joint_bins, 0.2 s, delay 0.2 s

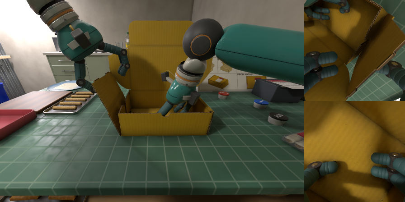R joints 68 39 -51 105 48 -86 119, 511 -63 6, 29 14 -95, 62 -78 7, 48, tips 0 -33 129, 12 32 130, -12 32 131. L joints 83 68 -60 114 84 -60 3, 507 104 129, 25 -45 -86, -40 76 -51, 48, tips 0 33 130, 12 -32 130, -12 -32 131. Torso joints 432. Base. Head 0 26. Camera 193 0 220, 90 0 -43, 0 -100 0

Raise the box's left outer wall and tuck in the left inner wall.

128 128 128 128 128 128 128 101 128 128 128 128 128 128 128 128 128 137 117 121 127 120 125 142 98 128 127 127 128 128 128 128 128 128 128 128 128 128 128 128
